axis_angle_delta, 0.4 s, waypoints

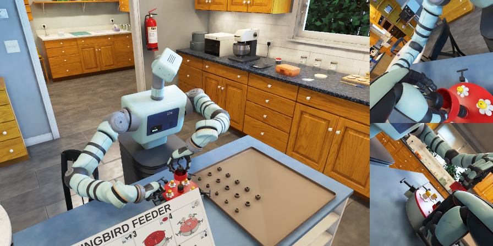R 485 -231 41, -4 42 -91, -8 90 43, 0, tips 18 37 68, 15 39 104, 5 37 63. L 502 -142 148, 0 0 -100, 58 81 0, 38, tips 13 -14 105, 20 -65 105, 6 -65 105. Base. Camera 1172 -576 752, -74 50 -45, 57 82 -1

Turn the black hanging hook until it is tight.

right position: 0.0 0.1 0.0; thumb: 0.1 0.0 0.0; index: -0.1 0.2 0.1; middle: 0.0 0.0 0.0
left position: -0.1 0.3 0.0; rotation: 0.00 0.00 1.00 44.0; gripper: 3.8; thumb: 0.0 0.0 0.0; index: 0.0 0.1 0.0; middle: 0.0 0.1 0.0
base: 0.0 0.0 0.0
